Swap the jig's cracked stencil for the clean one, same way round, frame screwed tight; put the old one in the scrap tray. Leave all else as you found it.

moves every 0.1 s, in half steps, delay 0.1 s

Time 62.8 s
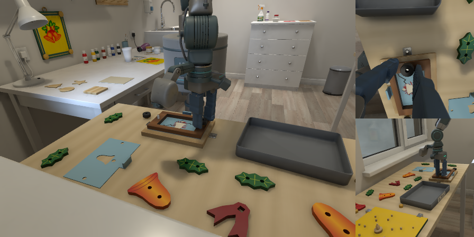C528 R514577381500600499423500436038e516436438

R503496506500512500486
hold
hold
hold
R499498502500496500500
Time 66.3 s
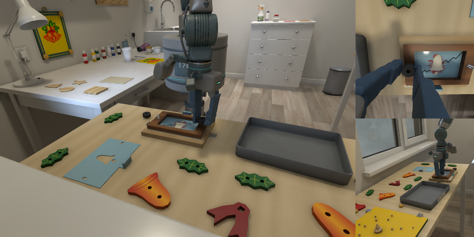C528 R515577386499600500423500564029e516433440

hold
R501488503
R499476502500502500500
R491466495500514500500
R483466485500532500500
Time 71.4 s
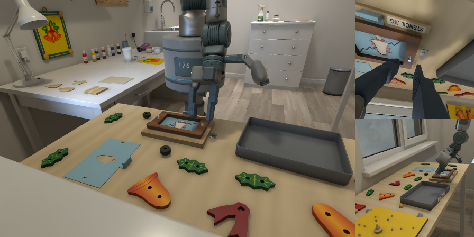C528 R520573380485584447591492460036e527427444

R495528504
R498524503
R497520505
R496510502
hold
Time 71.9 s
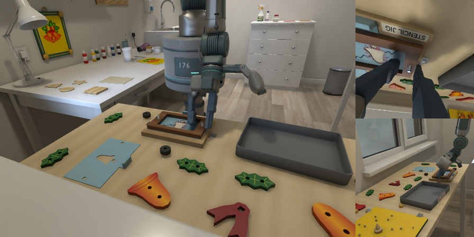C528 R519579380485584448591492460036e527433440

hold
R500498504500500500464
hold
hold
R499496502
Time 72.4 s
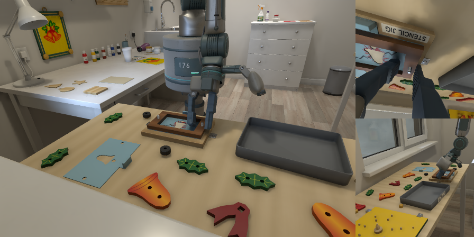C528 R519580380484584447591492460030e526434440

hold
R499496502
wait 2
R499486502
R499474502
R501462503
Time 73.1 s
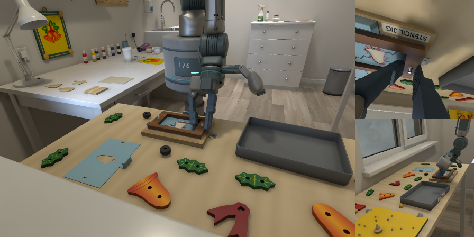C528 R519579380485584447592492461025e526433440

R496456502
R480456502
R454462503500502500500
R418476505
R381494514504502505500
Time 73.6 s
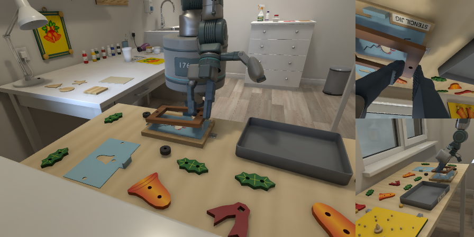C528 R517569379486583446591490460025e523425445

R349510528508504507500
R503504515502498501500 B500500499
R503508515502498501500
hold
hold
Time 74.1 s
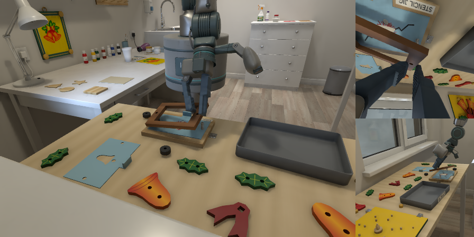C528 R514564375489582444590485460017e520423447

hold
R493504512
R494502510
R496502507
R497500505
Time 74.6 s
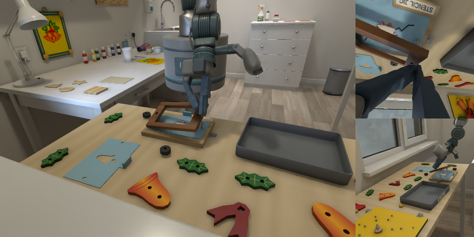C528 R514565375489582444591486461000e521423446

R500500504502500501535
hold
R500502507501498503500
R502504508502496504500
R504506509501494505500
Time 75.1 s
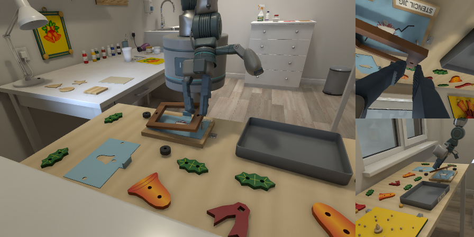C528 R515565375488582444591487461034e521423446

R504506509501494505500
R506506510503494506500
R504506509503494506500
R504506509501494505500
R504506509502494504500
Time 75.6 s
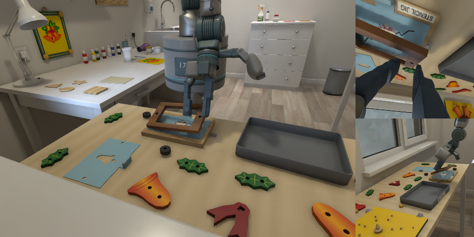C528 R516567377487583445594492466035e523424445

R504506509502494504500
R504506509501494505500
R504506509501494505500
R502504508501494505500
R501502505502496504500
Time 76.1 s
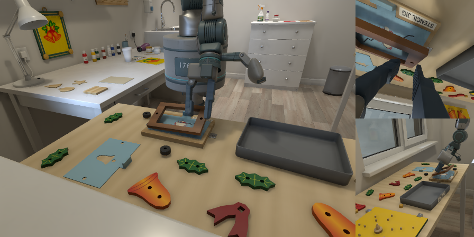C528 R518569379486583446595497470035e525426444

R501500505
hold
hold
hold
R501502503499506497500
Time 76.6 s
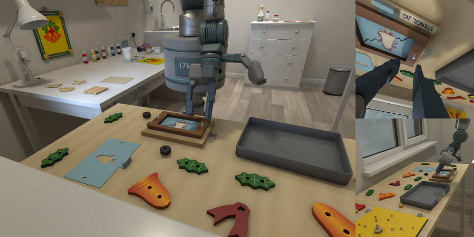C528 R518570379485583447596499472035e525426444

R504508505499514495500
R506516506498518492500
R505522503498518492500
R502528504500512493500
R500528504
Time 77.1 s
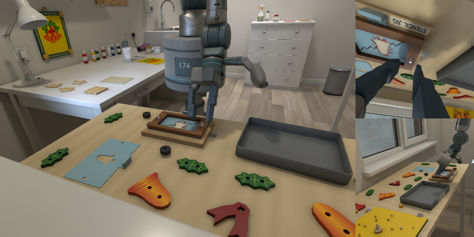C528 R519574380483584448592494462035e527429442

R498522503
R495518504
hold
hold
hold
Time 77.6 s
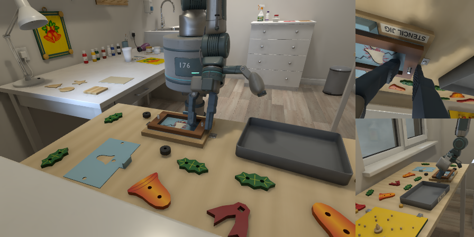C528 R519580380484584448591493460035e527434440

R499498502500500500465
hold
hold
hold
hold
hold
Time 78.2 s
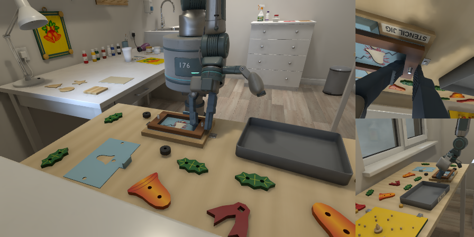C528 R519580380484584448591493460025e527434439

hold
hold
R501496503500500500500
R500494504500498500500
hold
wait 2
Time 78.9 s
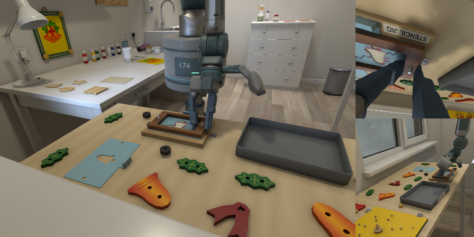C528 R519580380485584448592493461025e526433440

R499496502499500502500
R497494501
R499488502
R499478502
R499472502
R499470502
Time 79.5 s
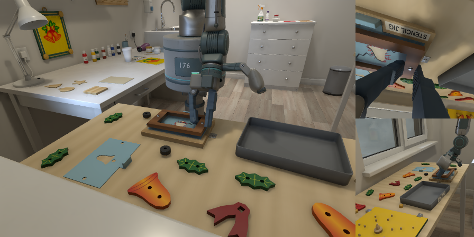C528 R519577380484584448592493461025e526432441

R499472502
R499472502
R499472502
R498476503
R498484503
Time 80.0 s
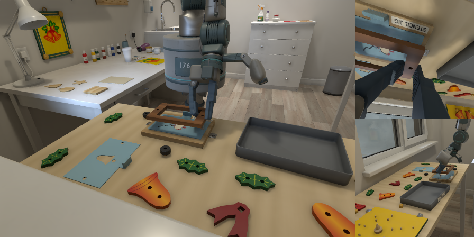C528 R519571380484584448592493461025e526426444

hold
R499496502
hold
R496496502
R486498504
R470496503
R440496504502500501500
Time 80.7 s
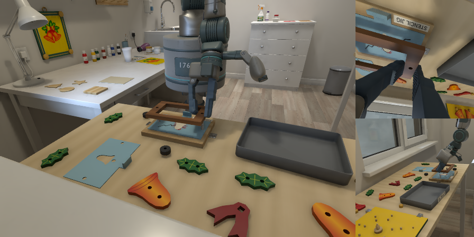C528 R518569380484584448592493462025e525425445

R415496503502502501500
R395496506
R388496506501504503500
R383496506501504503500
R383496506501504503500
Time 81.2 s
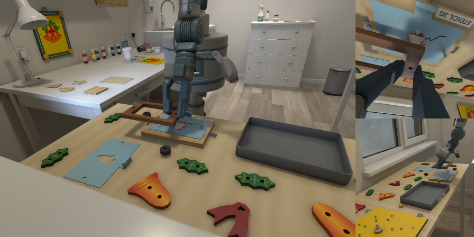C528 R499569380484584448592493461025e510425446

R383496506
R383496506501504503500
R383496506
R385494507501504503500
R385494507501504503500
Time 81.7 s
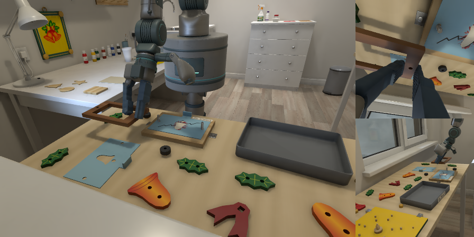C528 R465569381482584449591495458025e490427449

R388498506502504501500
R397520505502504501500
R415544503
R452562502
R484564500
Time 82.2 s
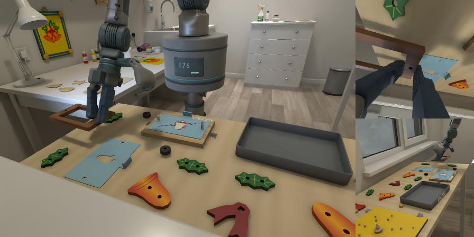C528 R440572381480585451590495456025e474434452

R502548501
R504526500
R503508502
R503504502500500500510
hold
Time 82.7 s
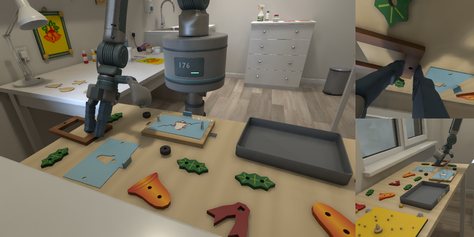C528 R436584381479584450589496456025e471443449

hold
hold
hold
hold
R506492501
R507478500
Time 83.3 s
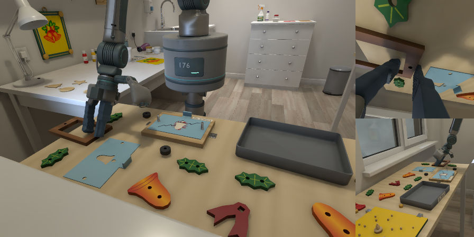C528 R436584381480584450589496455035e471444449

R509448501
R515428506501500498500
R543432514500502496500
R576454521499504495503
R600478526497504494500
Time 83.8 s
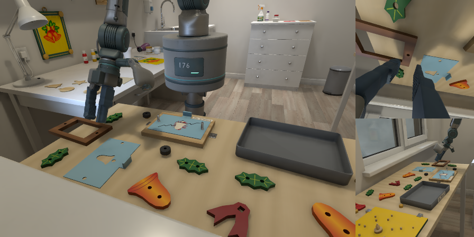C528 R442571383481585451589494455035e475433452

R606490529497504494500
R607498530499502495500
R606498529500500496500
R606498529
R605498531502500501500
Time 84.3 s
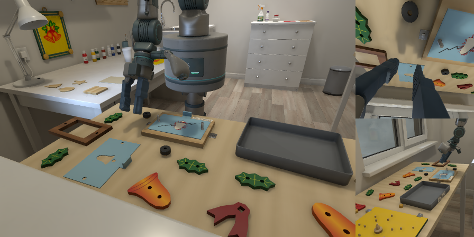C528 R468569390483585450587489453038e488425451

R605498531502498504500
R605500531501496505503
R606498529500492507500
R603498530502492508504
R595500528504492509500
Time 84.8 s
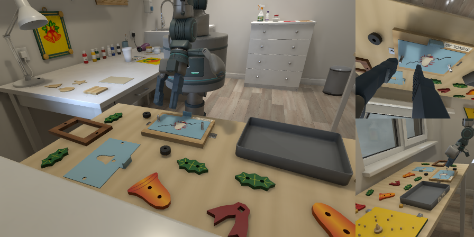C528 R495569399480585451589495455042e508421448

R581504524502492508500
R551512516500494507500
R523518509
R505512503500498500500
R499504502
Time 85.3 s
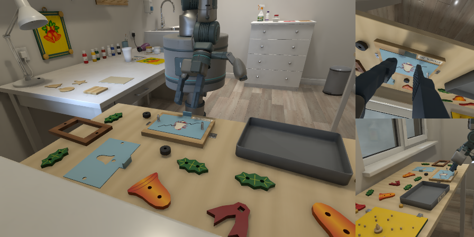C528 R510572403477584451591501459042e524423446

hold
hold
R497506501
R496516500498500499500
R496524500
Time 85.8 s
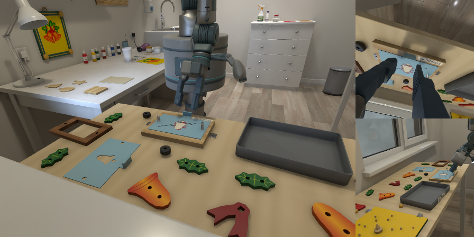C528 R510574403478584451592501460042e523424445

R497524501
R496520502
R495516504
hold
R498502503
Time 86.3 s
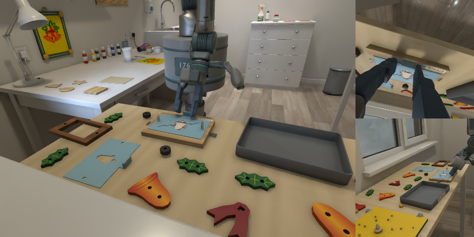C528 R509580403478584450592500460042e523430441

hold
R501498503500500500460
R499498502500500500460
R499498502500500500460
R499498502
R499498502500500500469
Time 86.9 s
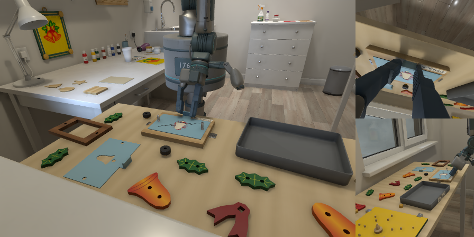C528 R509580403478584450592500460031e522431441

hold
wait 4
R499490502
R499482502
R501472503
R502466501
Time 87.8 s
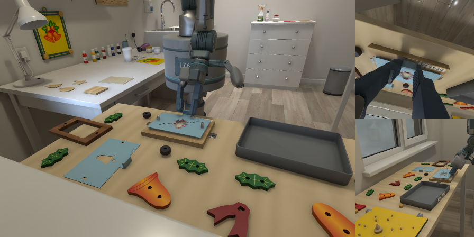C528 R508578403478584451592500460031e522429442

R499464502
R499464502
R499470502
R499476502
R500486500
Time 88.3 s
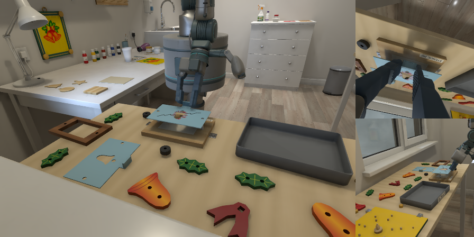C528 R509570403478584451592500460031e522422447

hold
hold
hold
R511496497
R524496491
R548496477500502500500
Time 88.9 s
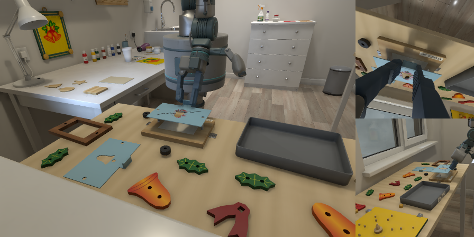C528 R509569403478584451592500460031e523421448

R569498466
R585496457498502499500
R593496452498502499500
R597494450498502499500
R597496450
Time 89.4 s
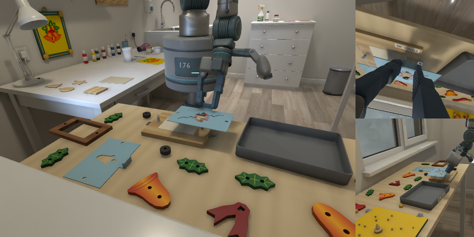C528 R528569393477584451591500458031e537422449

R597496450498502499500
R597494450
R597494450498502499500
R596494452
R597496450498502499500
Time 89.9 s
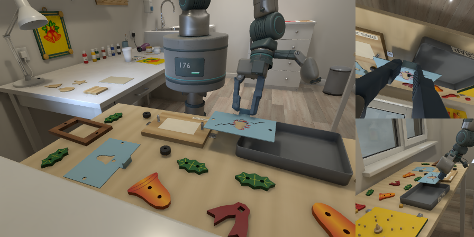C528 R551569382476584451590501456031e553428449

R594496451
R587496454499502497500
R576498461
R549506475
R522516490498500499500
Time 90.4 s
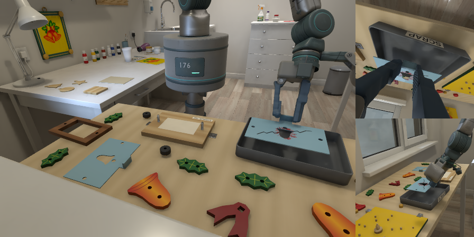C528 R577569368475584452589500454031e565438449

hold
R499502502
hold
hold
R496510507499502502500
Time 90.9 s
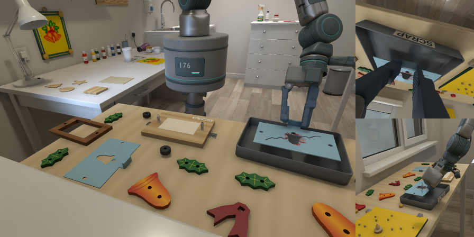C528 R580571367476584452589499454031e567441448

R492524509499504502500
R493540508
R495546504
R498540503
R498526503
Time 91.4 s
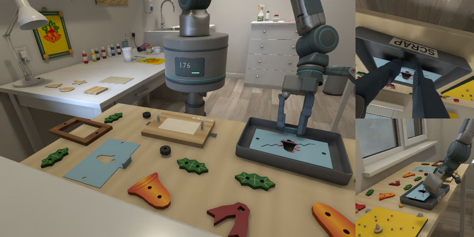C528 R580578368474584452588500452031e568447446

R501510503
R499500502499500497510
hold
R498498503500500500500
hold
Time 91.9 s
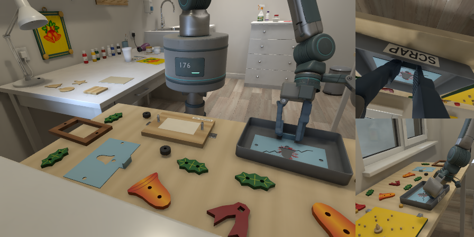C528 R580583368475584452588499452032e568450445

hold
hold
R500486500
R501470498
R494444499500496500500
R479432500500490500500
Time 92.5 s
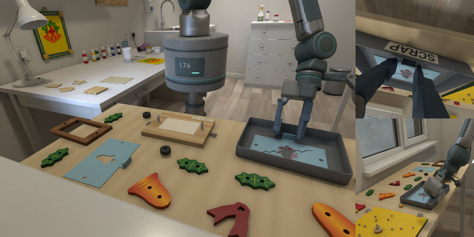C528 R580581367474584452588500452041e568448446

R446444494502476501500
R411474490504462500500
R393494488508454498500
R392498490512454495500
R395498494512458495500
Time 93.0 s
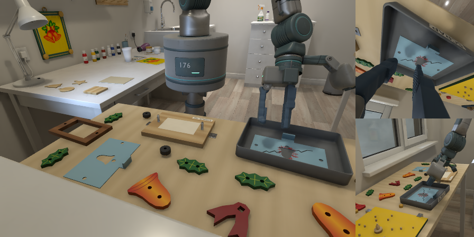C528 R564571364487585450597500476041e553435445

R395498494512458495500
R393500493510458494500
R391498492504458493500
R392500495500458493500
R395498494495456493500
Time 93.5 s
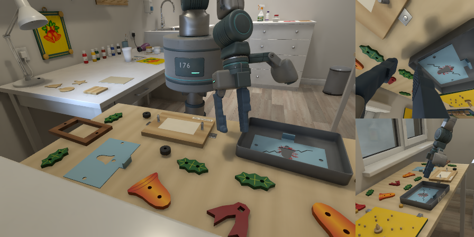C528 R537571360510590457599496515041e526432440

R394498491496452495500
R394500491500452500500
R393500493503452506500
R392500495506450513500
R389498495509448519500
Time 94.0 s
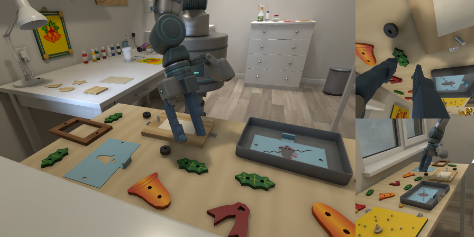C528 R512571357528589463586493551041e502439438

R387500494514448524500
R386502493517450533500
R386504493521452540500
R397510493521458543500
R415520494521468540500
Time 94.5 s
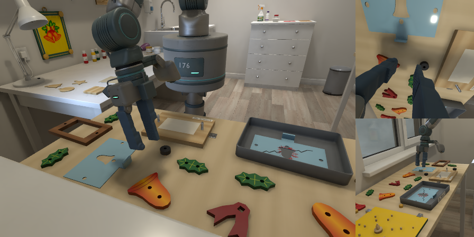C528 R480572354519598489550500586041e491452436

R451528497513482526500
R482526499504494514500
R500514500
hold
hold
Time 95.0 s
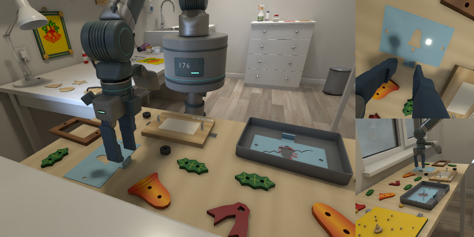C528 R468578353500600500536500593041e491464432

R503498502
R503500502
R505508503
R506518501
R506526501
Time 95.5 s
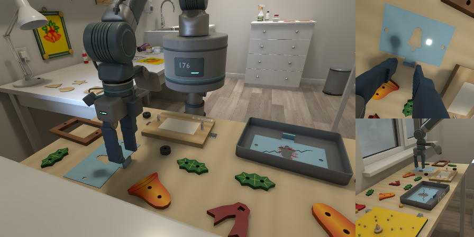C528 R468579353500600500537500593041e491464432

R504528500
R502526501
R498518499
R498508499
hold
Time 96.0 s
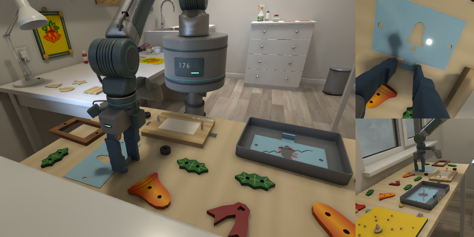C528 R469586353500600500537500593041e491470431

hold
R501498503498500499460
hold
hold
hold
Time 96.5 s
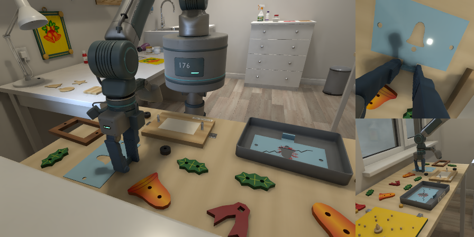C528 R469586353500600499537500593031e491471431

hold
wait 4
R503496502
hold
R504498500
hold
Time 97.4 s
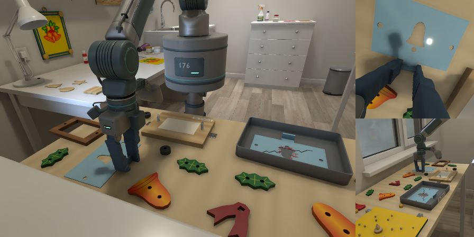C528 R469586353501600499537500593031e491471431

hold
hold
R501486503
R501470503
R501442503
R506424510502494501500
